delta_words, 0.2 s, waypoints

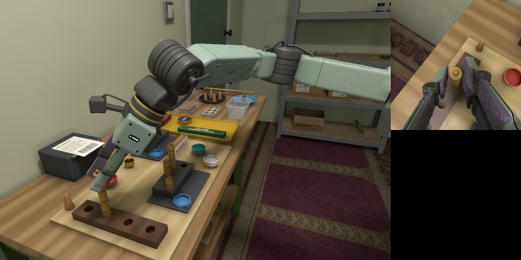R -184 275 378, -61 78 -11, -19 0 98, 21. Camera 395, -1 43 90, 100 3 0

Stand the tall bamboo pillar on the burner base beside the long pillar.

R right 0 tipaway 0 close 11
